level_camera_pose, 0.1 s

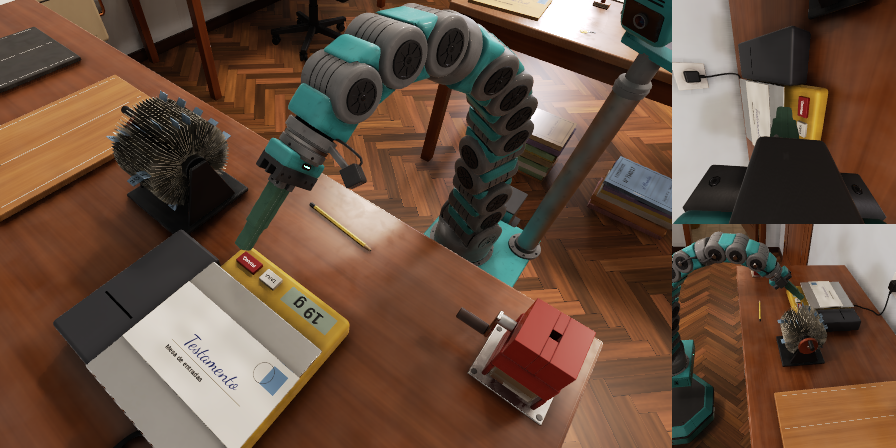R -109 434 320, -52 68 -51, 49 73 47, 0. Camera 1407, 2 78 63, 100 -2 0
R473609330448568449549573547000

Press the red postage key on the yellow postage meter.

hold
